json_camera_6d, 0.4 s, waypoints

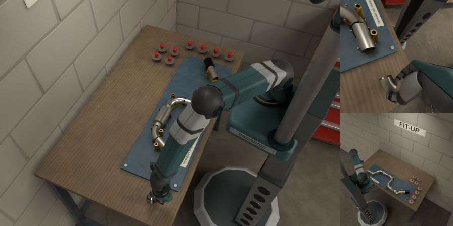R -69 366 1297, -60 49 63, 80 36 49, 18, tips 15 23 124, 15 67 125, 6 44 66. Base. Camera 2162, 0 -60 -80
{"arm": {"position": [-0.069, 0.366, 1.297], "rotation": [-0.012, -0.799, 0.602, 0.797, 0.355, 0.488], "gripper": 0.018, "thumb": [0.015, 0.023, 0.124], "index": [0.015, 0.067, 0.125], "middle": [0.006, 0.044, 0.066]}, "base": [0.000, 0.000, 0.000]}

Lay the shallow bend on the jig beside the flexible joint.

{"arm": {"position": [-0.051, 0.297, 1.272], "rotation": [0.101, -0.794, 0.600, 0.792, 0.429, 0.434], "gripper": 0.003, "thumb": [0.018, 0.049, 0.116], "index": [0.019, 0.043, 0.117], "middle": [0.006, 0.045, 0.062]}, "base": [0.000, 0.000, 0.000]}
